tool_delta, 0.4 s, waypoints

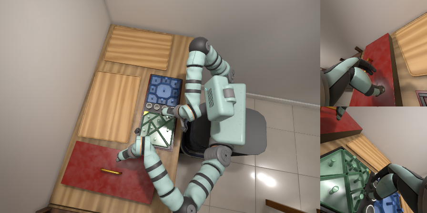R 60 860 228, -2 100 1, -94 -3 34, 14, tips 13 21 105, 12 58 106, 5 37 62. L -138 850 28, 1 100 0, 91 -1 41, 42, tips 13 -14 104, 18 -68 105, 3 -69 105. Base. Camera 978, 3 95 31, 100 -3 0

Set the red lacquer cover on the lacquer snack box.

R426542493500499520499t500500500i500500500m500500500 L482449499500500436487t500499500i500505500m500506500 B500500500
